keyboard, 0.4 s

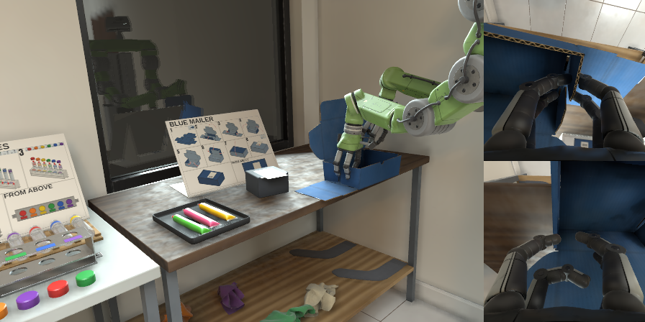R 501 304 1417, -20 96 22, -75 -1 -66, 21, tips 19 -12 139, 18 25 147, -18 58 147, -18 22 97. L 349 374 1244, -11 99 11, -69 0 -73, 0, tips 19 18 147, 18 5 137, -18 -18 147, -18 18 146. Base. Camera 426, -2 24 97, 100 7 0

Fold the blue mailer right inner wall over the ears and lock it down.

R> a6 r6 s19 k5 l4 x1 L> d7 s8 q2 thumb -1 13 5
